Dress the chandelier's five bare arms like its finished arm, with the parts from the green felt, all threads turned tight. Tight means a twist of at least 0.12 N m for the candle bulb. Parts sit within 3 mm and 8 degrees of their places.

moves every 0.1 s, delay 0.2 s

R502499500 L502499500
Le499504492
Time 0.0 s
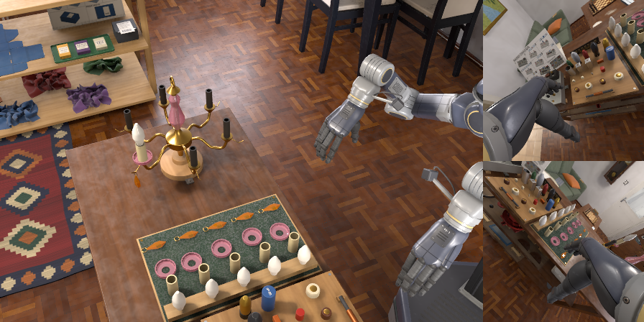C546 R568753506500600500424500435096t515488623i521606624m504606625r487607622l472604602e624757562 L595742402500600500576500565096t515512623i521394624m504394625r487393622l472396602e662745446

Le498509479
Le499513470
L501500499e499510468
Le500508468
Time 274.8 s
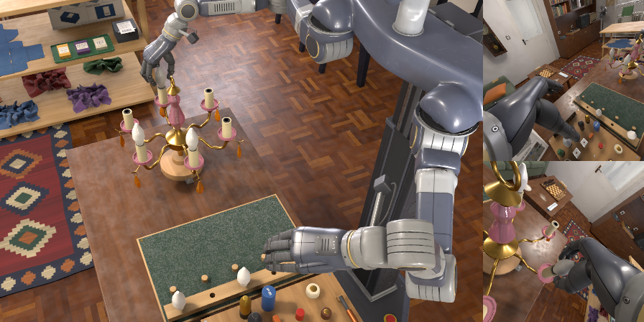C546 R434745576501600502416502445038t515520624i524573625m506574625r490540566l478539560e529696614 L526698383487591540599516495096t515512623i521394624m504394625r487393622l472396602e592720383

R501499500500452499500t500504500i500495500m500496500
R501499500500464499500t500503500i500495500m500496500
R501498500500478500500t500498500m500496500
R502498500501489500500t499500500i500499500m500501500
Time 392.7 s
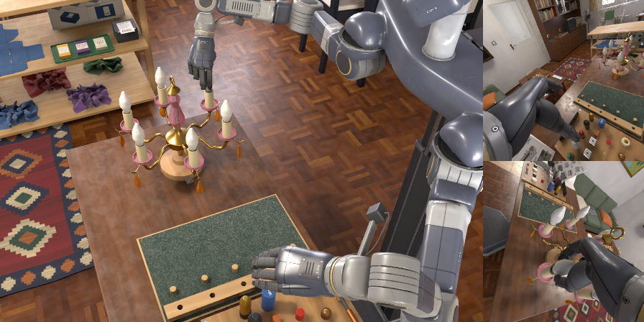C546 R472745571499600503495503400029t515523624i524568626m506568625r490540566l479539559e547702597 L521698373493591541597516480096t515512623i521394624m504394625r487393622l472396602e586720363

R502498500t501519495i499489497m500493497l501500497
Rr500500497
Rt501519495i499489497m500492497r500500497l501501497
R502498500500504501500
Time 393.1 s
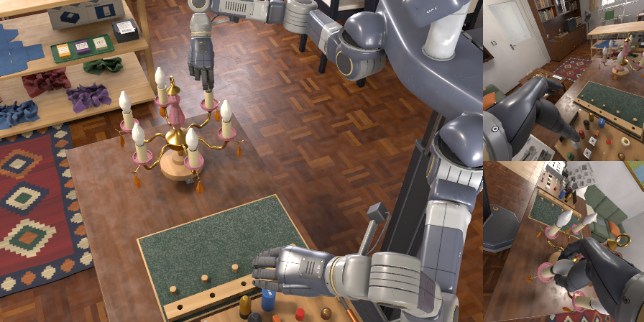C546 R472745571499600504505504400026t515526624i524567625m506566625r491540563l479539557e542701595 L522698373493591541597516480096t515512623i521394624m504394625r487393622l472396602e586720363

R502498500500512501500r499500497l500500498
R502498500500525501500r499500497l500500498e523503509
R502498500500541502500
R502498500500551503500t503520494i498489497m499491497r500501498l500501498e545504513
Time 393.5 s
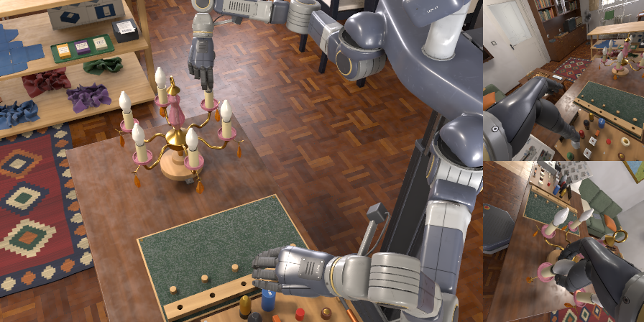C546 R472745571499600504491504400026t514526624i525566625m507567625r490540560l479539554e545702596 L521698373493591541597516480096t515512623i521394624m504394625r487393622l472396602e586720363

R501498500500552503500t504522493i498488496m499489496r500501498
R501498499499549503500e536492507
R501498499499545503500r500501499l500501499
R501498499500541503500i498488497
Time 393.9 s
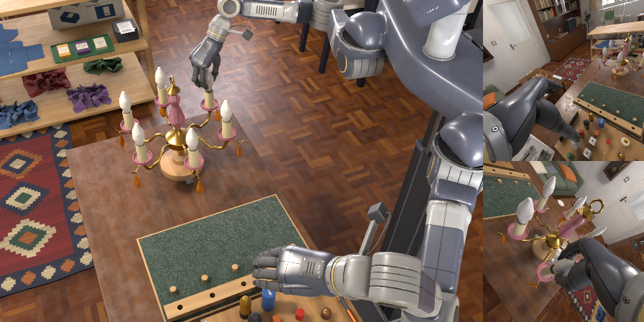C546 R472745572500600505426503433025t515526624i525566625m506567625r490541557l479540552e563703602 L522698373493591541597516480096t515512623i521394624m504394625r487393622l472396602e586720363

R501498499500539502500e507487502
R501498499500539502500r500502499
R501498499500539502500
R500498499500541502500
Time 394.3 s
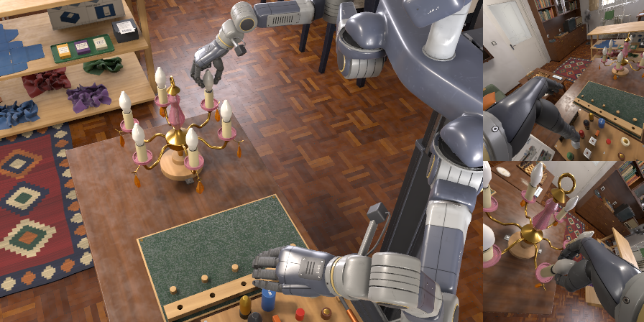C546 R472745572500600504401500489025t515527624i525567625m506567625r490542557l478541551e571697603 L522698373493591541597516480096t515512623i521394624m504394625r487393622l472396602e586720363

R500498499500544503500
R500498500500547503500e459498492 Le500500501
R500498500500551503500
R500498500500554502500e444500481
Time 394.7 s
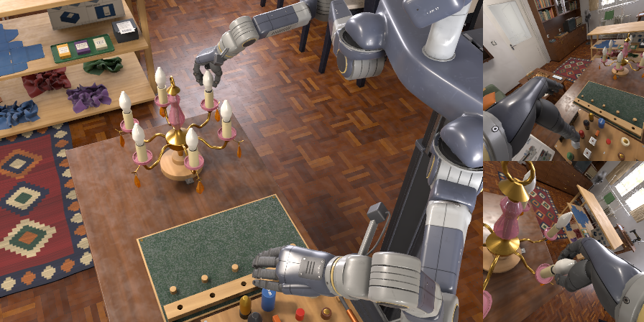C546 R472745571499600504414498552025t515527624i525567625m506567625r490543556l478541551e562694602 L522698373493591541597516480096t515512623i521394624m504394625r487393622l472396602e586720363

R500498500500555502500e445492477
R500498500501547502500t502511497i499494498m500494498e457479478
R501498501501532501500t501500500i500501500m500499500e471474482
R501497501t501499500i500502500m500501500e487476490
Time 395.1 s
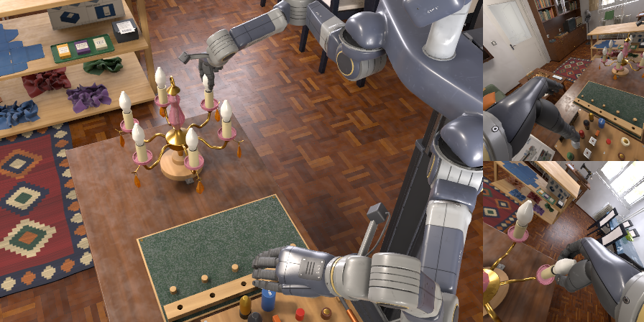C546 R472745571499600503477497597025t514527624i525566626m506567625r490543556l478541551e541693595 L521698373493591541597516480096t515512623i521394624m504394625r487393622l472396602e586720363

R501498501501496499500t501498500i500503500m500503500e499480497
R501498501501477498500t501497500i500504500m500504500
R502499500500459497500t501496500i500506500m500504500r500499502l500499502
R502500500500449498500i499504500r500497503l501497503
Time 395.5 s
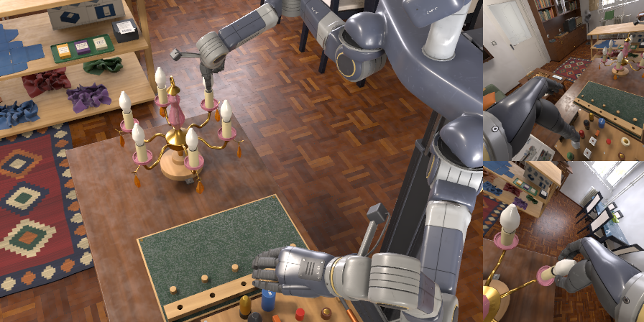C546 R471745571499600504487495599031t514523624i525569625m506569625r490543556l478541551e535683591 L522698372493591542597516480096t515512623i521394624m504394625r487393622l472396602e586721363

R502499500500446498500r500499505l500499505
R502499500500448498500t500500501m500501500r500499503l500499503e549502515
R502500500500453498500r500500502l500500502
R501500500500456498500r500500502l501500502
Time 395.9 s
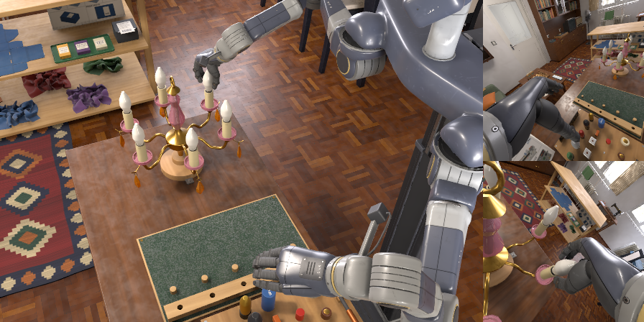C546 R472745571500600504422497562038t515520624i524574626m506573626r490541560l478539555e553682599 L522698373493591542597516480096t515512623i521394624m504394625r487393622l472396602e586721363

R501500500500460499500r500500502e526504504
R501499501499463499500r500500502
R500499501499464499500r500500502l500500502
R500499501500464499500
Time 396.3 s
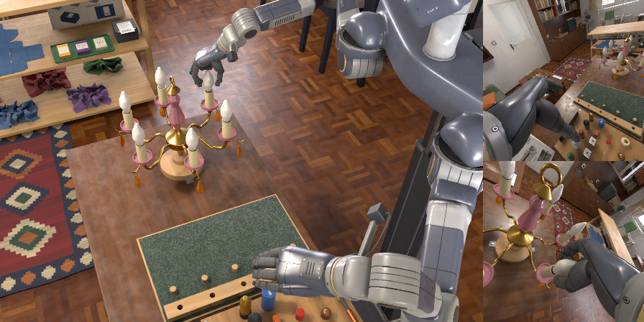C546 R472745571500600505400500502038t514520625i524574625m506573626r490541563l479539557e568683602 L522698373493591542597516480096t515512623i521394624m504394625r487393622l472396602e586720363

R501499500500463499500r500500502e492535500
R500499500500461499500e483547497
R501500501500455498500e471542493
R502501500501449497500t500507500i500495500m500495500r500499501
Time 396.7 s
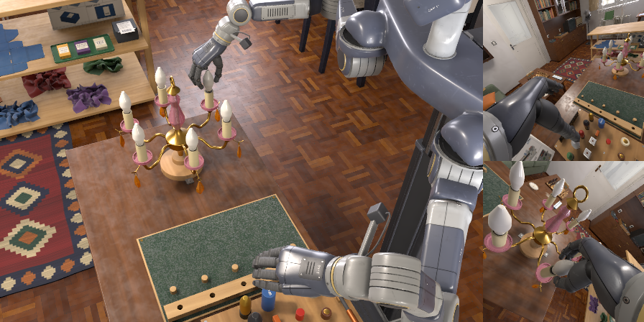C546 R472745571499600504414502449038t515520625i524574625m506573626r490541565l479539559e569693603 L522697373493591542597516480096t515512623i521394624m504394625r487393622l472396602e586720363

R501499499501446498500
R501499500501449498500t500506500i500494500m500494500e451492486
R501498500501462498500t500502500i500499500m500499500
R501498499501478499500t501509497i500497499m500497498r500500499
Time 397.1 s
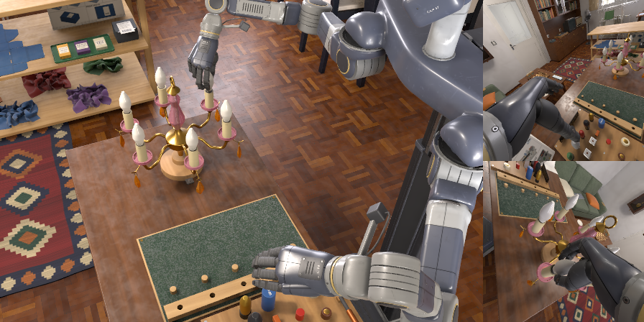C546 R472745571499600504474503403029t515525625i524569626m506569626r491540566l479539559e553705599 L521698373493591541597516480096t515512623i521394624m504394625r487393622l472396602e586720363

R501498500501498500500t501518495i499493498m500493497r500500497l500500498
R502498500501516500500t501525492i499490497m500491496l501500497e513499506
R502498500500535501500i498490497r500500497
R501498499500548502500t503524492i498489497m500489496r500500497l501501497e544506513
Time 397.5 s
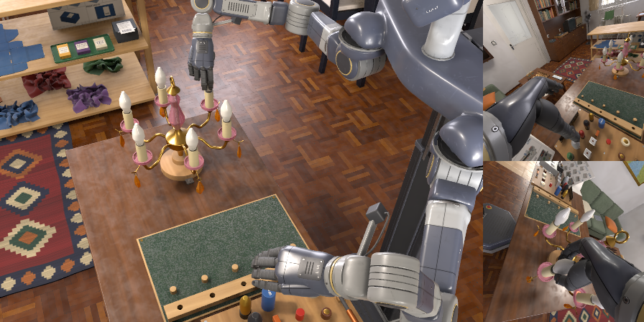C546 R472745572499600504495504400026t515527624i524568625m506567625r491540564l479539558e544703596 L521698373493591541597516480096t515512623i521394624m504394625r487393622l472396602e586720363

R501498499500552503500
R501498499500551503500r499500497l500500498
R501498499499547503500r499500497l500500498e531489506
R500498499499543503500
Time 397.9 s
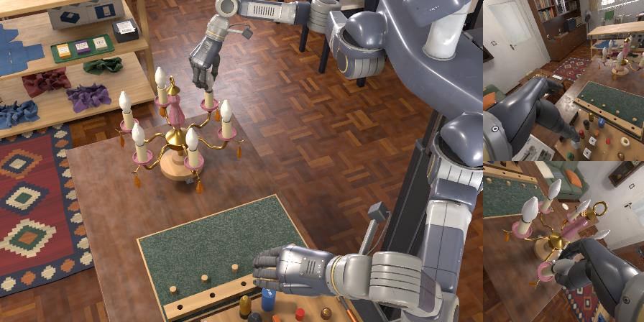C546 R472746572500600505431503428025t515528624i524567625m507567625r491540561l479540555e561704601 L522698373493591541597516480096t515512623i521394624m504394625r487393622l472396602e586720363

R500498498499541502500r500501498l500501498e508498501
R500498499499542502500e499510499
R500498499500542503500
R500498499500544503500m499489496r500501499l500501499
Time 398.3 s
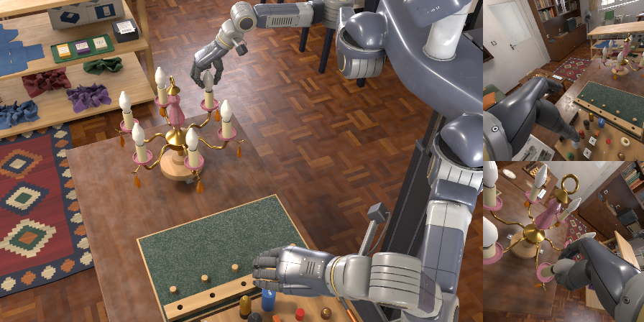C546 R472746571500600504401501486025t514528624i524567625m507567625r490540558l479541552e570701603 L522698373493591541597516480096t515512623i521394624m504394625r487393622l472396602e586720363

R500498500500546502500
R499498500500549502500e456498492
R499498501500552502500r500501499
R499498501500554502500e444498481
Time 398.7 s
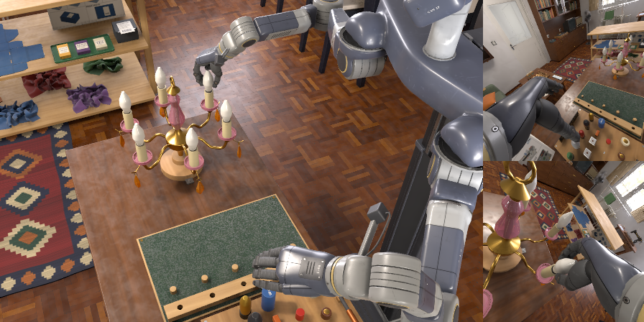C546 R472746571500600503414498551024t514528624i524568625m506568625r490541557l478542551e563703602 L522698373493591541597516480096t515512623i521394624m504394625r487393622l472396602e586720363

R500498501501555502500e446484479
R500497501501547502500t502512497i499494499m500494498e456474480
R500497502501533501500t501500500i500499500m500499500e471473485
R501497502501514500500t501498500i500501500m500501500e486473492 Le500500500
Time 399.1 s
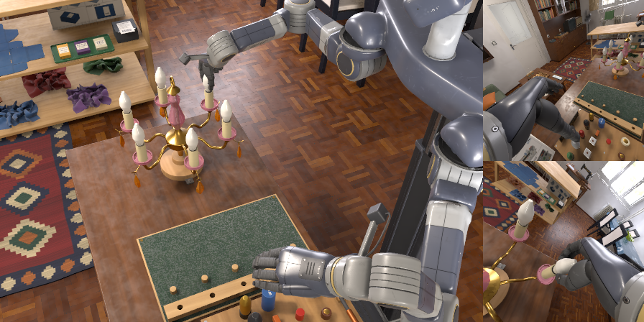C546 R472746571499600503477497597024t513528624i523568625m506568625r490542556l478542551e541700594 L522698372493591541597516480096t515512623i521394624m504394625r487393622l472396602e586720363

R502497501501496499500t501498500i500503500m500503500e501471500
R502498501501477498500t502498500i500504500m500504500e514475507
R502499501500459497500t501496500i500505500m500504500r500499502l500499501
R502500501500449497500t502496500i500502500r500497503l500499503
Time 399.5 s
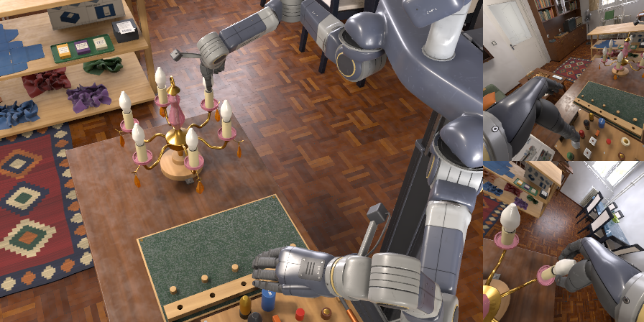C546 R471745571498600504487495599031t513524624i524570625m506570626r490542556l478542551e535688591 L522698372493591541597516480096t515512623i521394624m504394625r487393622l472396602e586721363

R502500501500447497500i500501500r500499506l500499503
R502499500500449498500m501500500r500500504l501498504e548501514
R501500500500453498500r500499503l501499505
R501500500500456498500r500500502e534503506
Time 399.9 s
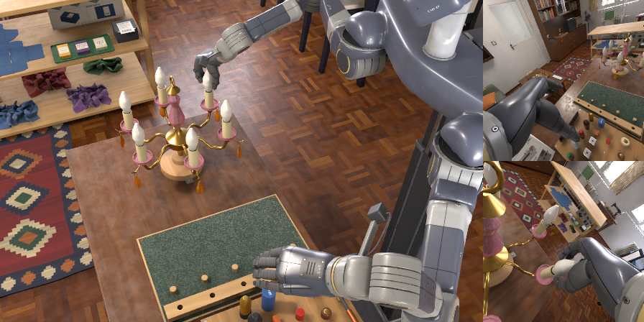C546 R472745571500600504422497563038t515520624i524573625m506574626r490540561l478540554e553685599 L522698373493591542597516480096t515512623i521394624m504394625r487393622l472396602e587720363

R501500501500459499500r500500502l500500502
R501499502500463499500r500500502l500500502
R500499501500464499500r500500502
R500499501499464499500
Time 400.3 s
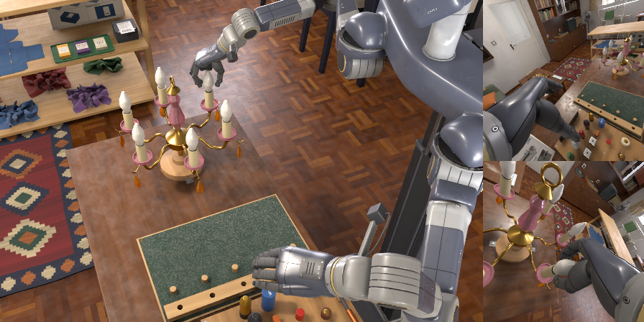C546 R472745571500600505400500502038t515520624i524573625m507573626r490540564l479539558e568685603 L522698372493591542597516480096t515512623i521394624m504394625r487393622l472396602e586720363

R501499501499463499500e492531499
R501499500500461499500e482542496
R501501500501455498500
R501501500501449497500t500505500i500495500m500494500r500500501
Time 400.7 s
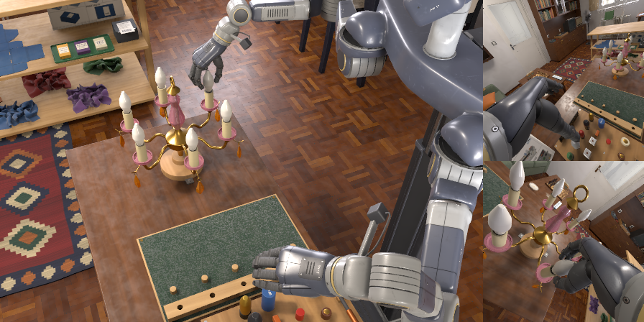C546 R472745571499600504414501448038t515520624i524573625m507573626r490540565l479539560e569695603 L522697373493591542597516480096t515512623i521394624m504394625r487393622l472396602e586720363

R501499500501446498500
R501499500501449498500t500505500i500495500m500494500
R501498500501462498500t500501500i500495500m500496500e461489487
R501498500501476499500t500508498i500496499m500496498r500501499l500500499
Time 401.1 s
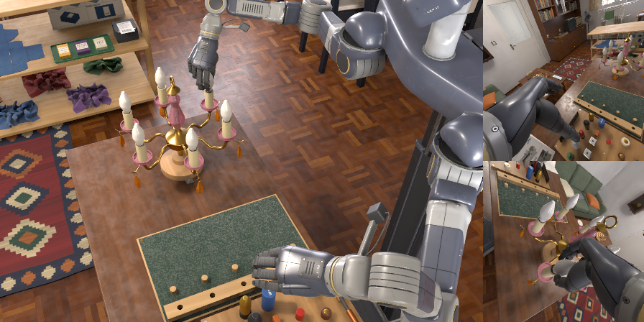C546 R472746571499600504475503403030t515523624i524569626m507568626r490540566l479539560e554704599 L521698373493591541597516480096t515512623i521394624m504394625r487393622l472396602e586720363

R502498501501489499500t501517496i499493498m499493497r500500497l500500497
R502498501t501524493i498490497m499490496l501500497
Rt501522493r500500497
Rt501523493i499487496m500488495r500500497l501501498
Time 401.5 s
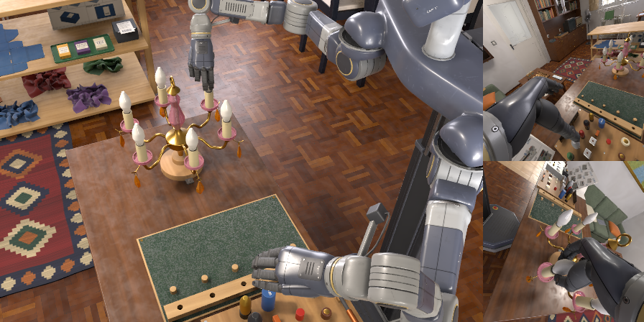C546 R472746571499600504506504400026t516525624i524567625m506566625r490540564l479539558e542701595 L521698373493591541597516480096t515512623i521394624m504394625r487393622l472396602e586720363

Rl500500498
Rr500500497l500500498
R502497499r500500497l500500498
R502497498
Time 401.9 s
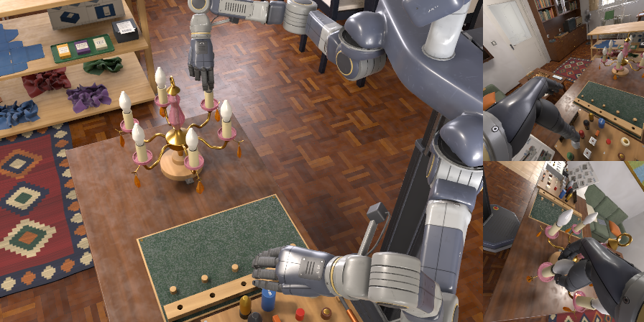C546 R472746571500600504505504400025t515526624i524567625m506566625r491540561l479540555e542701595 L521698373493591541597516480096t515512623i521394624m504394625r487393622l472396602e586720363

Rr499501498l500501498
hold
hold
R502497499500508501500i498488497m500489496r500501498l500501498
R502497499500518501500
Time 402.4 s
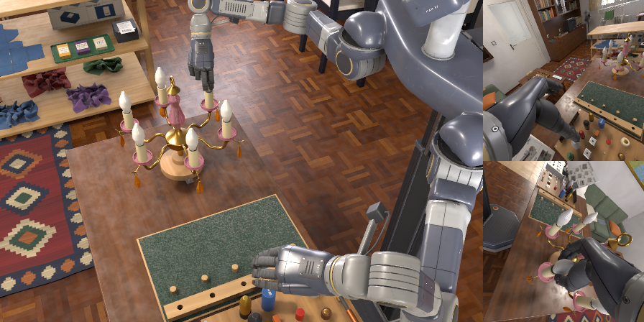C546 R472746571500600504505504400025t515526624i524566625m506566625r490541558l479541553e542701595 L521698373493591541597516480096t515512623i521394624m504394625r487393622l472396602e586720363

R502497499500533502500e532503512
R502497499500547503500t503521494i498489497m499489496r500502499
R502497499499552503500t503520494i498490497
R502497499499552503500t504519494m499490496e540497508
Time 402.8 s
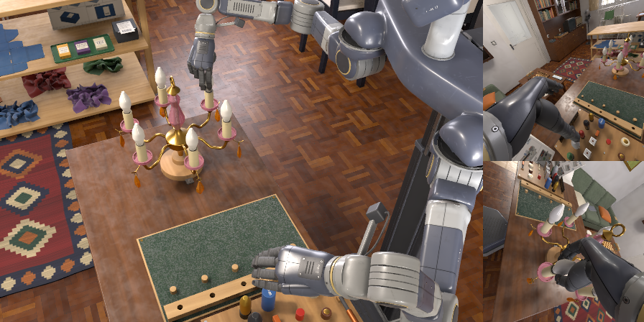C546 R472746571499600505476505403025t514526624i524566625m507566625r490541556l478542551e550703598 L521698373493591541597516480096t515512623i521394624m504394625r487393622l472396602e586720363

R502497498500548503500t504518495i498491497
R501497498500543503500
R501497498499541502500t504520494i499490497e510494502
R501497498500541502500t504521494i499489497m500489496e500505500
